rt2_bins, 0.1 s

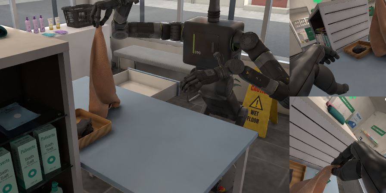R 569 -299 1267, 40 -18 -90, 88 -21 43, 0, tips 14 36 125, 23 50 126, 4 52 126, -12 47 121, -28 49 109. L 421 110 1013, 25 -56 -79, -85 26 -46, 70, tips 14 -4 124, 21 -89 125, 4 -89 125, -13 -89 122, -28 -92 108. Base. Camera 1556 760 1557, -71 -57 -41, -62 78 0

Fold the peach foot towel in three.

0 129 143 123 129 125 121 255 128 128 128 128 128 128 128 128 128 128 128 128 128 128 128 128 128 128 128 128 128 69 128 128 128 128 128 128 128 128 128 128 128 128 128 128 128 128 128 128
